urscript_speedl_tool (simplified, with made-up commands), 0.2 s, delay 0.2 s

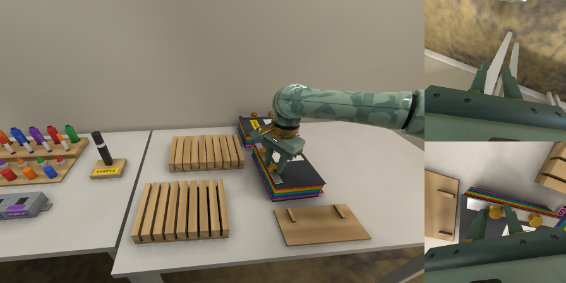R 185 397 402, 0 100 0, -58 0 82, 34. L -189 674 83, 18 96 24, -97 21 -13, 28. Base. Head -12 37. Camera 1336, 0 61 80, 100 0 0

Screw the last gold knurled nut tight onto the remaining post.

right: speedl(in_tool([0.000, 0.000, 0.000, 0.00, 0.01, -2.07]), a=5)
right: rq_move(180)
left: speedl(in_tool([0.000, 0.000, 0.000, 0.00, 0.00, 0.00]), a=5)
left: rq_move(189)
set_base([0.000, 0.000, 0.00])
set_head([0.00, 0.00])
